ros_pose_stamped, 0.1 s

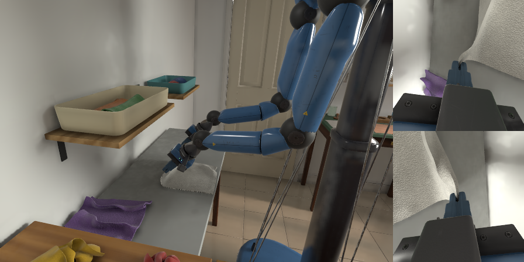R 573 -119 97, 69 14 -71, 72 0 69, 4. L 574 102 96, 69 -14 -71, -72 -1 -69, 2. Base. Camera 280 887 577, 20 -92 -35, -97 -22 2
right_pose: {position: {x: 0.5735, y: -0.1192, z: 0.0966}, orientation: {x: 0.636, y: 0.672, z: 0.311, w: 0.217}}
right_gripper: {position: 0.0038}
left_pose: {position: {x: 0.5736, y: 0.1021, z: 0.0963}, orientation: {x: -0.638, y: 0.670, z: -0.311, w: 0.217}}
left_gripper: {position: 0.0022}
base: {forward: 0.0000, left: 0.0000, turn_left: 0.000}

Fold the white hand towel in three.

right_pose: {position: {x: 0.5614, y: -0.1194, z: 0.0882}, orientation: {x: 0.631, y: 0.670, z: 0.318, w: 0.228}}
right_gripper: {position: 0.0000}
left_pose: {position: {x: 0.5558, y: 0.1024, z: 0.0884}, orientation: {x: -0.633, y: 0.668, z: -0.319, w: 0.227}}
left_gripper: {position: 0.0000}
base: {forward: -0.0001, left: 0.0001, turn_left: 0.000}
